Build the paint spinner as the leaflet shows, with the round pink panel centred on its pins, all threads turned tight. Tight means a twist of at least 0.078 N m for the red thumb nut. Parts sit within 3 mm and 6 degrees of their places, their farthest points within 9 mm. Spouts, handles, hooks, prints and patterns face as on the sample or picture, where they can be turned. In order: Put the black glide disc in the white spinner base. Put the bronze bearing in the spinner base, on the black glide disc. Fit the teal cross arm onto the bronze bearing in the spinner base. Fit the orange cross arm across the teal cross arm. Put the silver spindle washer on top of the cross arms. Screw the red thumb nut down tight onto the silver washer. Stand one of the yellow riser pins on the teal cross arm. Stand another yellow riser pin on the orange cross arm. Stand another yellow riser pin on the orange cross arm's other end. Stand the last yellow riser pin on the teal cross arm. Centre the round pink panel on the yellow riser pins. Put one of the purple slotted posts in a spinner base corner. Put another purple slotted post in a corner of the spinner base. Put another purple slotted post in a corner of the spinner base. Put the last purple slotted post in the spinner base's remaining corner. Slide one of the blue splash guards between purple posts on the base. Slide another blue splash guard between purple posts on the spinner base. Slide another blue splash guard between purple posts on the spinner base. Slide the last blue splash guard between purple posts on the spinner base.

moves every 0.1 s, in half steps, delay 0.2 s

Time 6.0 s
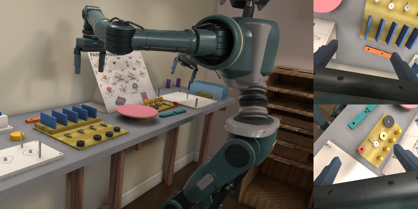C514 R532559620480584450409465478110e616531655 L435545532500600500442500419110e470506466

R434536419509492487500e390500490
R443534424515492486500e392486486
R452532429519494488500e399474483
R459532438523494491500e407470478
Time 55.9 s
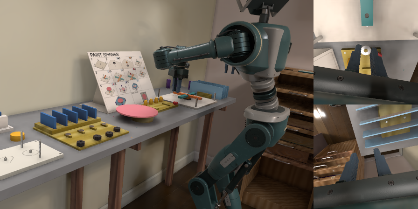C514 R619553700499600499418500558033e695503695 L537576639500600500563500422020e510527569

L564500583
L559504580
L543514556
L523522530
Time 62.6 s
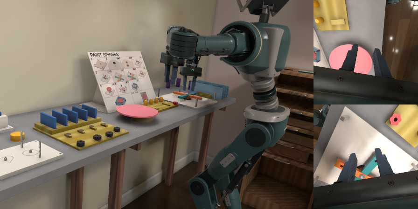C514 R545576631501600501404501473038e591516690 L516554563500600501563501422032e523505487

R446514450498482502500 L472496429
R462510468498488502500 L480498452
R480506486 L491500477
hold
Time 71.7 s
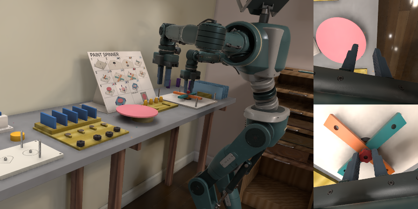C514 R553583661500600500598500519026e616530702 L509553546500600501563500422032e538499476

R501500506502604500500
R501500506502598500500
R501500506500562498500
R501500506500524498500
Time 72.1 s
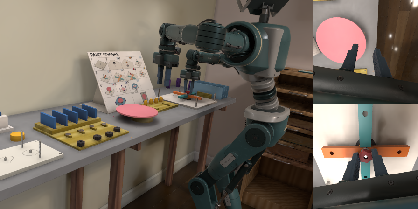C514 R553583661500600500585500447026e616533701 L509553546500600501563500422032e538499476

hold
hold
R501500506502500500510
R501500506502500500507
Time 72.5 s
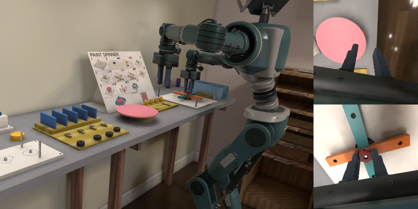C514 R553583661500600500579500438026e616533701 L509553546500600501563500422032e538499476

hold
hold
R500498498500492500500
R500500498500454500500
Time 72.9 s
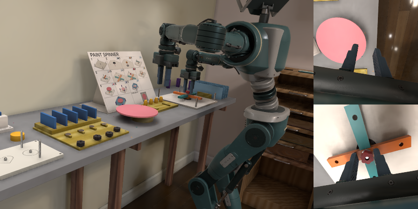C514 R553583661500600501579501438033e616533701 L509553546500600501563500422032e538499476

R500500500498412500500
R500500500498394498500
R500500500500390500500
R500500498500388500500
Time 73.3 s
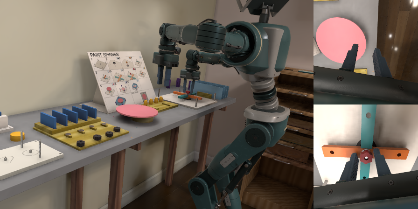C514 R553583661500600500599500488033e616531702 L509553546500600501563500422032e538499476

R500498500500390500500
R500500500500390500500
R500500500500390500500
R500500498498392500500
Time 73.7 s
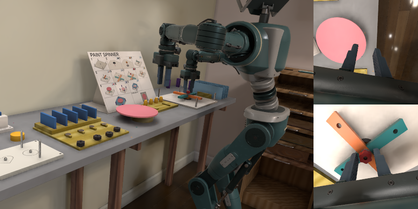C514 R553583661500600501576499565033e615527703 L509553546500600501563500422032e538499476

R500500500498392500500
R500500500500390500500e494476505
R500500500500390500500
R500500500498390500500
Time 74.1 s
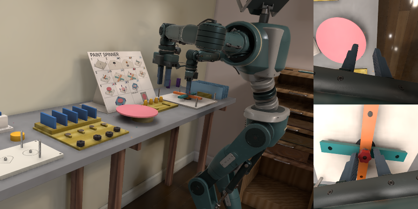C514 R553583661500600501503499600033e614523704 L509553546500600501563500422032e538499476

R500500500498390500500
R500498500500390500500
R500498498500390500500
R500500498498390500500
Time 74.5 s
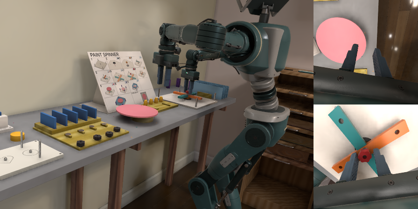C514 R553583661500600501429500570033e614520704 L509553546500600501563500422032e538499476

R500500500498390500500
R500500502500390500500
R500500500500390500500
R500500498500390500500
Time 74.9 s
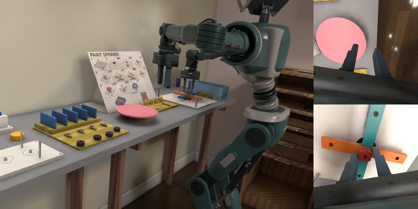C514 R553583661500600500400500494033e613517704 L509553546500600501563500422032e538499476

R500500500500392500500
R500500500498392500500
R500500500498390500500e496484500
R498500500500390500500
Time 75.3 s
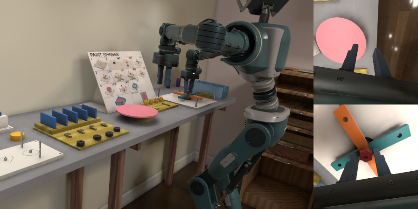C514 R553583661500600500436500423033e613515705 L509553546500600501563500422032e538499476

R498500500500390500500
R500500500500390500500
R500500500500398500500
R500500498500436500500
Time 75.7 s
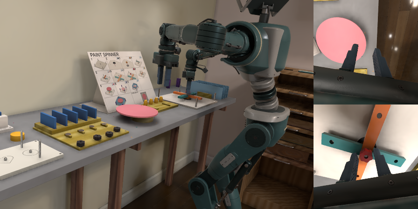C514 R553583661500600500514500401033e612512705 L509553546500600501563500422032e538499476

R500500500500478500500
hold
hold
R500500500500502500488
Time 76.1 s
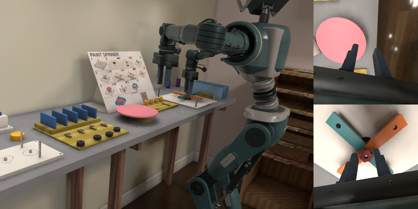C514 R553583661500600501542500409033e612512705 L509553546500600501563500422032e538499476

hold
R500500500500500500500
hold
hold
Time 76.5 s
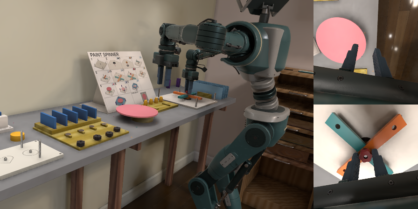C514 R553583661500600500542500409026e612512705 L509553546500600501563500422032e538499476

R500500502500500500492
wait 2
R500500502500546500500
R500500502500592500500
R500500502500610500500
R500500502502612500500
R500500502502612500500e500502500
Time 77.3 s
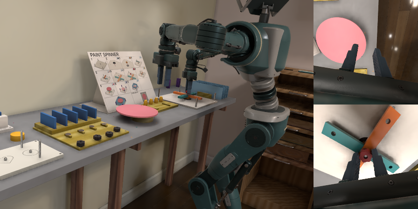C514 R553583661500600500500500400026e612514705 L509553546500600501563500422032e538499476

R500500502500610500500
R500500502500610500500
R500500502502610500500
R500500502502610500500
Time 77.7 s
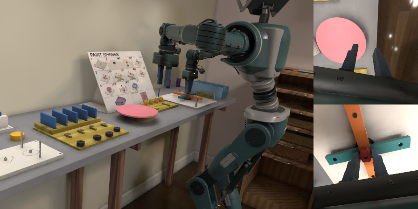C514 R553583661500600500425500433026e613515705 L509553546500600501563500422032e538499476

R500500502500610500500
R500500502500608498500
R500500502500610498500
R500500502500610500500
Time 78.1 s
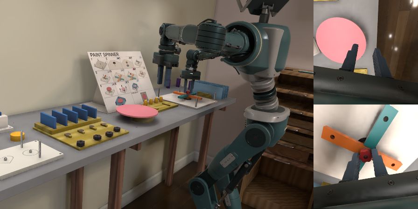C514 R553583661500600500402500520026e613518704 L509553546500600501563500422032e538499476

R500500502502610498500
R500500502500610498500
R498500502500610500500
R498500504500610500500
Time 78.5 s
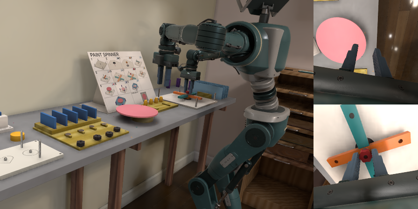C514 R553583661500600500440500580026e614521704 L509553546500600501563500422032e538499476

R498502504500610500500e502508498
R498502504500610500500
R500502504500610500500
R500502504500610500500
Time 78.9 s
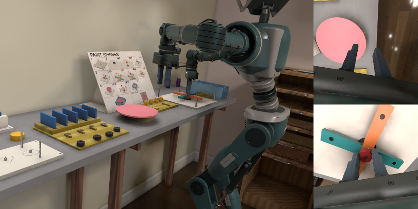C514 R553583661500600500518500598026e615524703 L509553546500600501563501422032e538499476

R500502504500612500500
R500502504500610500500
R501502506500610498500
R501502506502610498500
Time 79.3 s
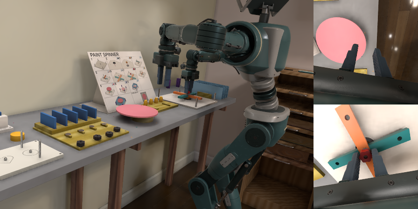C514 R553583661500600500585500553026e615528703 L509553546500600501563500422032e538499476

R501502506502610500500
R501502506502610500500
R501502506502602498500e502512496
R501502506502566498500
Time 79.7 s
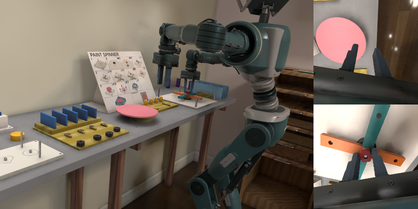C514 R553583660499600500596500473026e616532701 L509553546500600501563500422032e538499476

hold
hold
hold
R501502506502500498510
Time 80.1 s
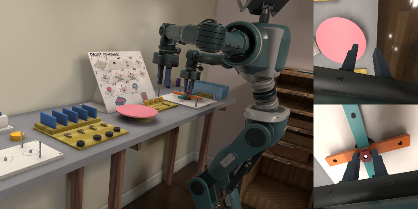C514 R553583660500600500579500438026e616533701 L509553546500600501563501422032e538499476

R501502506502500498507
hold
R502500500500498500500
R502500498500474500500
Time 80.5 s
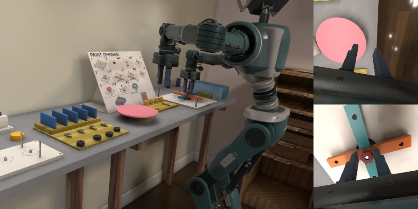C514 R553583662500600500578500438033e616533701 L509553546500600501563500422032e538499476

R500500498500430500500
R498500500500400500500
R500498500498392500500
R500500500498392500500
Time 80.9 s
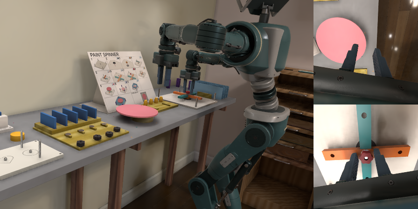C514 R553583661500600501598500478033e616531702 L509553546500600501563500422032e538499476

R500500500500390500500
R500500498500390500500
R500500498500390500500
R500500500498390500500
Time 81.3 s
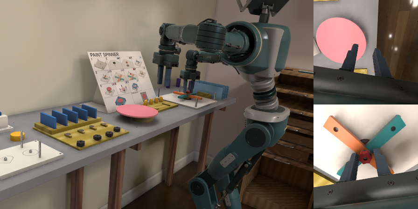C514 R553583661501600501582499557033e615527703 L509553546500600501563500422032e538499476

R500500500498390500500
R498498500500390502500e497476506
R500500498500390502500
R500500500500390500500
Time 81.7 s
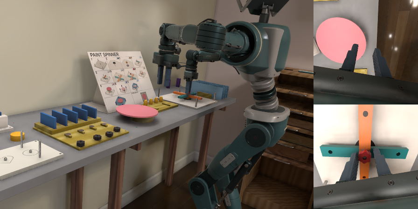C514 R553583661500600501513499599033e614523704 L509553546500600501563500422032e538499476

R500500500500390500500
R500500500500390500500
R500500500500390500500
R500500500498392498500
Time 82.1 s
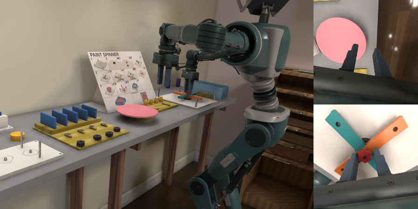C514 R553583661500600501436499577033e614520704 L509553546500600501563500422032e538499476

R500500500498390498500
R500500500500390500500
R500498498500390502500
R500500498500390500500
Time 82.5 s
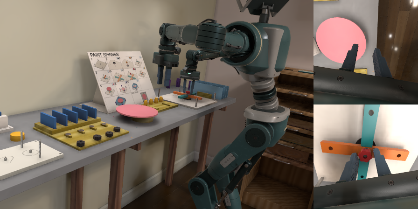C514 R553583661500600500400500505033e613518704 L509553546500600501563500422032e538499476

R500500500500390500500
R498500500500390500500
R500500500500390500500
R500500500500392500500e496484500
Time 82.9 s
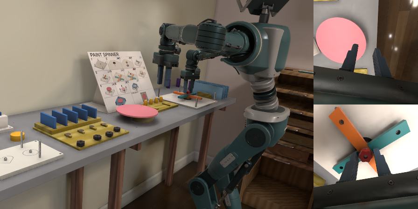C514 R553583661500600501429500429033e612516705 L509553546500600501563500422032e538499476

R500500500500392500500
R500500500500390500500
R500500500500390500500
R500500500500414500500
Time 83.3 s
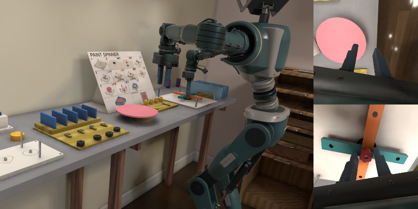C514 R553583661500600501504501400033e612513705 L509553546500600501563500422032e538499476

R500500500500458498500
hold
R500500500500500500500
hold
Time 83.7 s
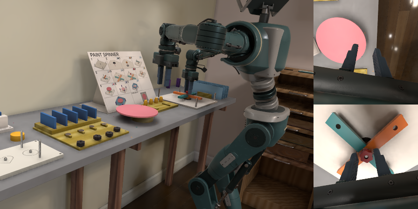C514 R553583661500600501542500409033e611512705 L509553546500600501563500422032e538499476

R500500500500502500488
hold
hold
hold
hold
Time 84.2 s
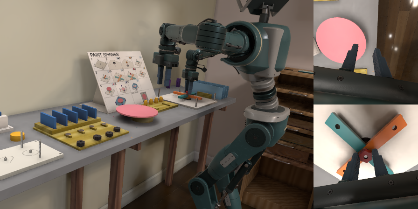C514 R553583661500600500541500409026e611512705 L509553546500600501563500422032e538499476

R500500502500500500493
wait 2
R500500502500546500500
R500500502500592500500
R500500502502608500500
R500500502502610500500
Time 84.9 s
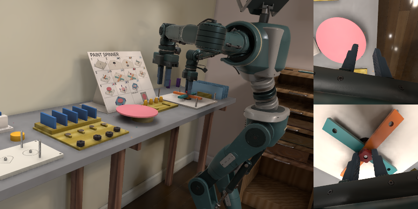C514 R553583661500600500509500400026e612513705 L509553546500600501563500422032e538499476

R500500502500610500500e502506500
R500500502500610500500
R500500502502610500500
R500500502502610500500
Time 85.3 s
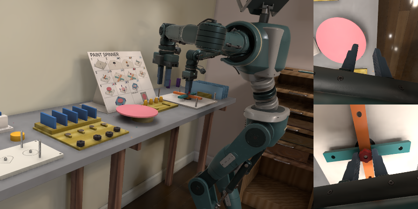C514 R553583661500600500433500426026e613515705 L509553546500600501563500422032e538499476

R500500502500610500500
R500500502500610500500
R500500502502610498500
R500500502500610498500
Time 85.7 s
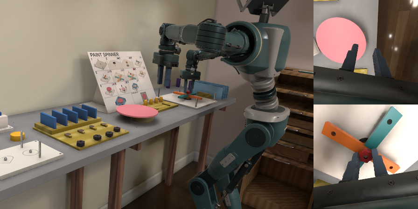C514 R553583661500600500400500500026e613518704 L509553546500600501563500422032e538499476

R500500502500610500500e502506500
R500500502502610500500
R500500502500610498500
R500500504500610500500
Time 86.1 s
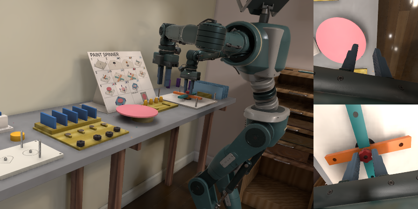C514 R553583661500600500432500573026e614520704 L509553546500600501563500422032e538499476

R500500504502610500500
R500500504500610498500
R498500504500610500500
R500500504502610500500
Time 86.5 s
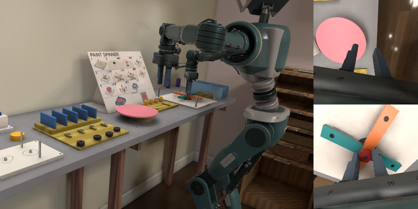C514 R553583661500600500508500600026e615524704 L509553546500600501563500422032e538499476

R500500504502610500500
R500500504500610500500
R500500504502610500500e502510498
R501500506502610498500
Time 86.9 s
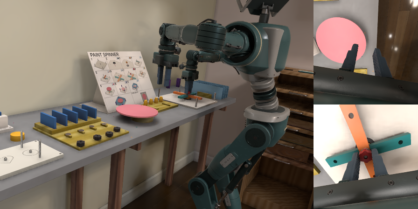C514 R553583661500600500579500562026e615527703 L509553546500600501563500422032e538499476

R501500506500610498500
R501500506502612500500
R501502506502610498500
R501502506502602498500
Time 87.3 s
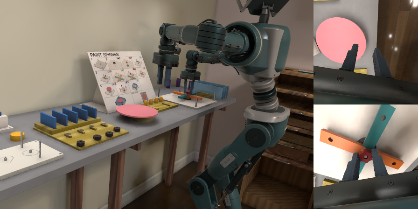C514 R553583661499600500599501483026e616531702 L509553546500600501563500422032e538499476

R501502506502564498500
R501500506502524498500
hold
hold
